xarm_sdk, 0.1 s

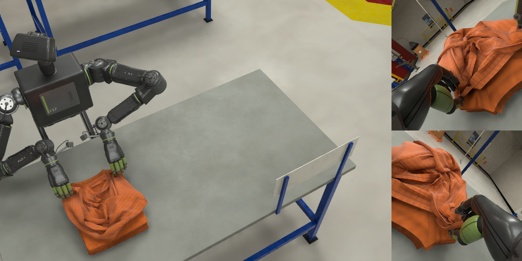R 454 -133 79, 24 1 -97, 97 1 24, 24, tips 15 27 124, 21 66 125, 4 66 125, -12 66 122, -28 68 109. L 453 90 78, 23 -3 -97, -96 12 -24, 21, tips 15 -29 124, 21 -66 125, 4 -65 125, -12 -65 121, -28 -67 109. Base. Camera 1637 -140 1721, -56 31 -77, 50 87 -1
right.set_servo_cartesian([453.7, -132.6, 78.7, 166.4, -0.2, 90.4])
right.set_gripper_position(214)
right.move_thumb(15.1, 26.7, 124.3)
right.move_index(21.0, 66.2, 125.3)
right.move_middle(4.1, 65.6, 125.1)
right.move_ring(-12.4, 65.7, 121.6)
right.move_little(-28.0, 67.8, 109.5)
left.set_servo_cartesian([453.1, 89.5, 77.9, -166.3, -0.3, -97.0])
left.set_gripper_position(189)
left.move_thumb(14.8, -29.0, 124.1)
left.move_index(21.0, -65.8, 125.2)
left.move_middle(4.3, -64.8, 124.6)
left.move_ring(-12.3, -64.9, 121.3)
left.move_little(-28.2, -66.6, 109.5)
base.move(0.0, 0.0, 0.0)

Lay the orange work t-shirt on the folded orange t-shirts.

right.set_servo_cartesian([453.1, -133.1, 79.5, 166.7, -0.1, 90.4])
right.set_gripper_position(261)
right.move_thumb(15.0, 24.1, 124.3)
right.move_index(21.1, 70.0, 125.3)
right.move_middle(4.1, 69.6, 125.2)
right.move_ring(-12.5, 70.2, 121.6)
right.move_little(-27.0, 72.3, 109.5)
left.set_servo_cartesian([452.7, 89.5, 76.9, -167.2, 0.2, -97.0])
left.set_gripper_position(297)
left.move_thumb(14.6, -22.5, 124.5)
left.move_index(21.0, -71.4, 124.8)
left.move_middle(4.3, -73.9, 125.1)
left.move_ring(-12.3, -70.4, 121.3)
left.move_little(-27.1, -72.5, 109.5)
base.move(0.0, 0.1, 0.0)
